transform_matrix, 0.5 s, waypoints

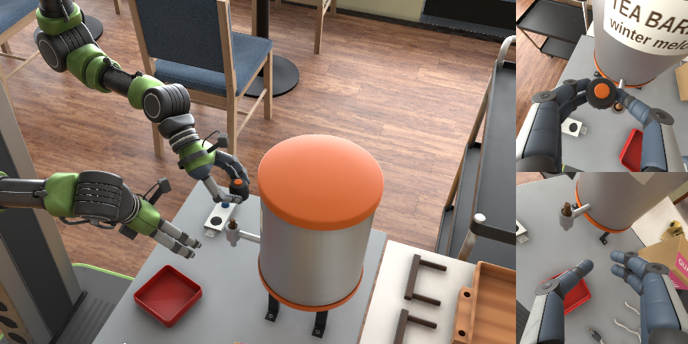R 487 -97 208, 68 20 -71, 65 -61 45, 24, tips 0 -21 145, 12 20 146, -12 20 146. L 537 60 224, 68 14 -72, 18 -98 -3, 32, tips 0 25 144, 12 -23 146, -12 -25 146. Camera 830 -702 1068, -22 68 -70, 95 31 0
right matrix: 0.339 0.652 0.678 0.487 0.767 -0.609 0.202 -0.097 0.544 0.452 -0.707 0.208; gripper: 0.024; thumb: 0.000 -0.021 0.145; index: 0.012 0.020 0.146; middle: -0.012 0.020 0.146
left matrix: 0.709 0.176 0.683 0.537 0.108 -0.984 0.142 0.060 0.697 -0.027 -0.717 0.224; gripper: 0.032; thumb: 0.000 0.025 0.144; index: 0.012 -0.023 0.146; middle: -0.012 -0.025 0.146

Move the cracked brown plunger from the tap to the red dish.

right matrix: 0.176 0.761 0.624 0.497 0.822 -0.463 0.332 0.006 0.542 0.455 -0.707 0.209
left matrix: 0.693 -0.194 0.694 0.536 -0.142 -0.981 -0.131 0.174 0.706 -0.008 -0.708 0.234; gripper: 0.017; thumb: 0.000 -0.006 0.130; index: 0.012 0.001 0.136; middle: -0.012 0.003 0.135
